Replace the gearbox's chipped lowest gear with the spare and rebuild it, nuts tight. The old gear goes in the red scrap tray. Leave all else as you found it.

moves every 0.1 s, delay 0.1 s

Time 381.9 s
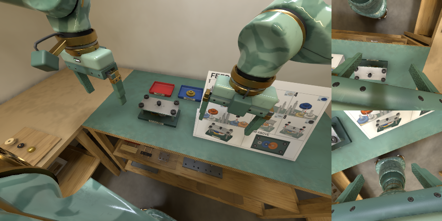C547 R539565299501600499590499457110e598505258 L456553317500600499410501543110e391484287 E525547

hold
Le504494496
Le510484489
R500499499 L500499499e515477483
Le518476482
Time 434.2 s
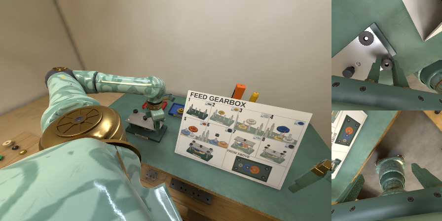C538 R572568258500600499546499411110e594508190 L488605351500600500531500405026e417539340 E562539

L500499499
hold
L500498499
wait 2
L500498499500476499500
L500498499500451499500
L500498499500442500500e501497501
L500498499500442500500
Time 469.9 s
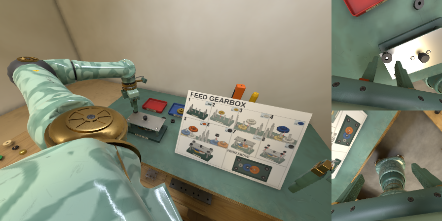C538 R572568258500600499546499411110e594508190 L456599382500600500550499413038e408529330 E562539

hold
L500503500
L501510500
L501513500
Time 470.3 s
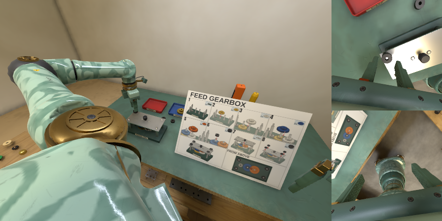C538 R572568258500600499546499411110e594508190 L456599383500600500550500413038e408529331 E562539

L501513500
L500509500
hold
hold
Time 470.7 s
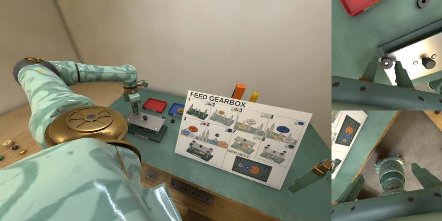C538 R572568258500600499546499411110e594508190 L457605383500600500550500413038e409530332 E562539

L500500499500500500462
hold
hold
hold
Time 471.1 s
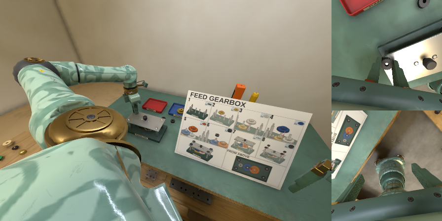C538 R572568258500600499546499411110e594508190 L457605383500600500550500413025e409530332 E562539

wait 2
L500499499500477500500
L500499499500453499500e502493501
L500499499501443499500
L500499499500443500500
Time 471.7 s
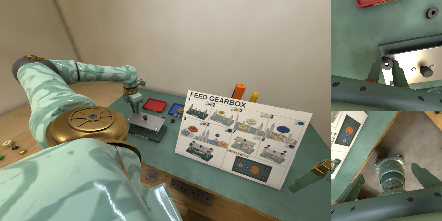C538 R572568258500600499546499411110e594508190 L457605383500600500583500444025e410527332 E562539

L500499499500443500500e503492502
L500499500500443500500
L500499500500443500500
L500499500501443500500
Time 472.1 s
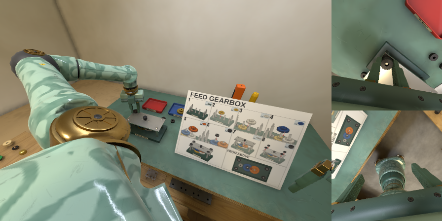C538 R572568258500600499546499411110e594508190 L457605383500600500599500516025e411524333 E562539

L500499500501443500500e503491500
L500499499501443499500
L500499499501443499500
L500499499500443499500
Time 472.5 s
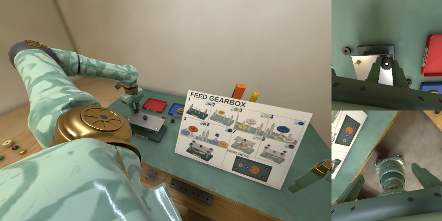C538 R572567258500600499546499411110e594508190 L457605383500600500543500590025e414518334 E562539

L500499499500442500500e505490502
L500499499500443500500
L500499499501443500500
L500499499501443500500
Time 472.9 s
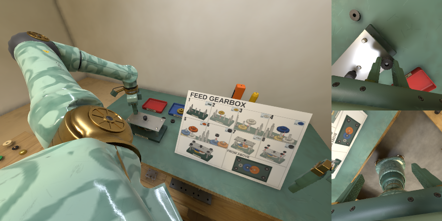C538 R572568258500600499546499411110e594508190 L457605383500600500470500595025e416515335 E562539

L500499499500443500500
L499499499500443500500e508489502
L500499499500443500500
L500499499501443500500
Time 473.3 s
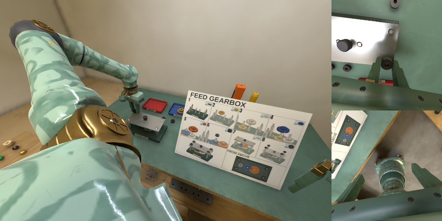C538 R572568258500600499546499411110e594508190 L457605383500600500408500539025e420509336 E562539

L500499499501443500500
L500498499500443500500
L500498499500443499500
L500498499500443499500
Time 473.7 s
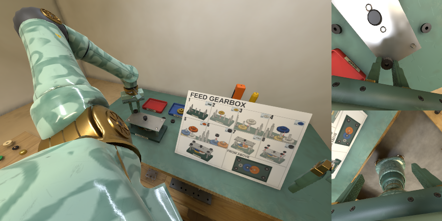C538 R572568258500600499546499411110e594508190 L457605383500600500410500456025e426503337 E562539

L500498499501443500500
L500498499501443500500
L500498499501443500500
L500498499501447500500
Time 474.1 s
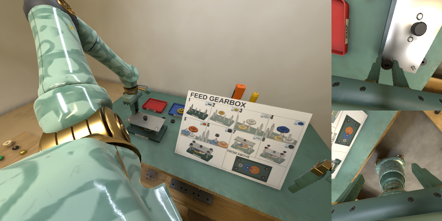C538 R572568258500600499546499411110e594508190 L457605383500600500475500403025e434497339 E562539

L500498499501463500500
L500498500501482500510
L500498500500493500500
hold
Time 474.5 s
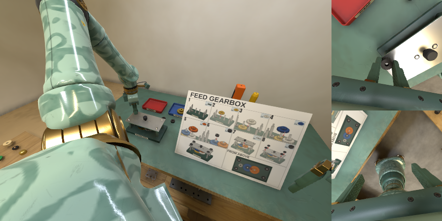C538 R572568258500600499546499411110e594508190 L457605383500600500531500405035e441494340 E562539

hold
hold
hold
hold
L500500499500525500500
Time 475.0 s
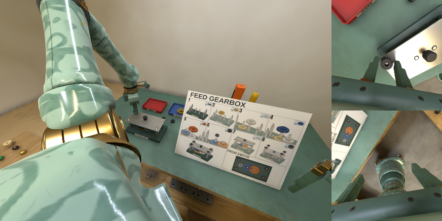C538 R572568258500600499546499411110e594508190 L457605383500600500533500405035e441494340 E562539

L500500499500550500500
L499500500500559500500
L499500500500560500500
L500500499500559500500
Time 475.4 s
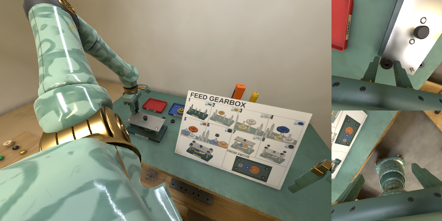C538 R572568258500600499546499411110e594508190 L457605383500600500464500407035e434497339 E562539

L500500499500559500500
L500500500500560501500
L500499500500559501500e483517496
L500500499499559501500
